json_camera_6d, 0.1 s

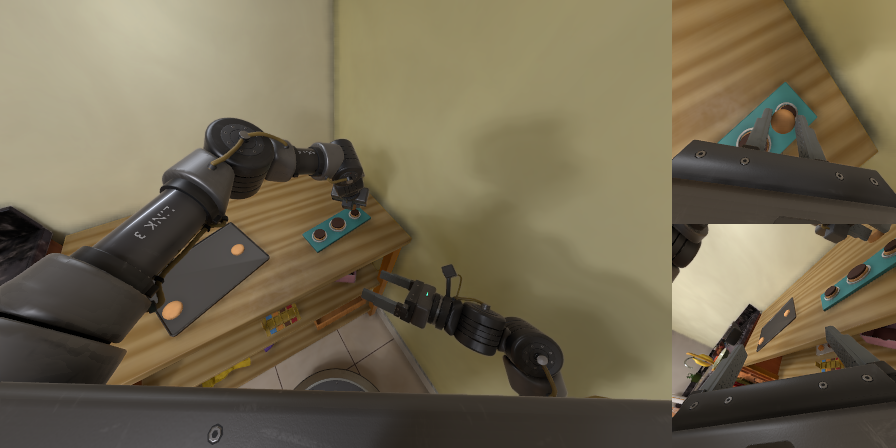R 96 141 523, -85 -28 45, 50 -14 86, 110. L 57 -73 792, 14 21 97, 96 22 -18, 33. Base. Camera 649, 0 -64 -77
{"right": {"position": [0.096, 0.141, 0.523], "rotation": [0.175, -0.951, -0.256, 0.496, -0.139, 0.857], "gripper": 0.110}, "left": {"position": [0.057, -0.073, 0.792], "rotation": [0.249, -0.954, 0.169, 0.959, 0.218, -0.182], "gripper": 0.033}, "base": [0.000, 0.000, 0.000]}

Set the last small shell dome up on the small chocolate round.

{"right": {"position": [0.097, 0.141, 0.523], "rotation": [0.175, -0.951, -0.256, 0.496, -0.140, 0.857], "gripper": 0.110}, "left": {"position": [0.070, -0.067, 0.812], "rotation": [0.269, -0.950, 0.155, 0.952, 0.238, -0.195], "gripper": 0.033}, "base": [0.000, 0.000, 0.000]}
